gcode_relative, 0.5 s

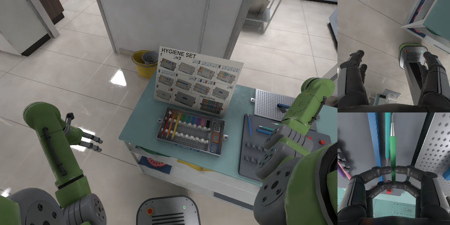R 409 -664 923, -19 -19 -96, 94 -33 -12, 4, tips 18 -10 131, 18 10 132, -18 6 129, -18 -6 129. L 382 333 988, 0 0 -100, 0 -100 0, 126, tips 18 74 147, 18 -74 147, -18 -74 147, -18 74 147. Base. Head -6 57. Camera 103 -10 1639, 54 -5 -84, -10 -100 0

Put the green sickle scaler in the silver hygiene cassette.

T1 G91 G1 X21.9 Y84.2 Z9.9 A-0.1 B0.2 C40.5 S0.0
T2 G91 G1 X-0.2 Y0.4 Z-0.1
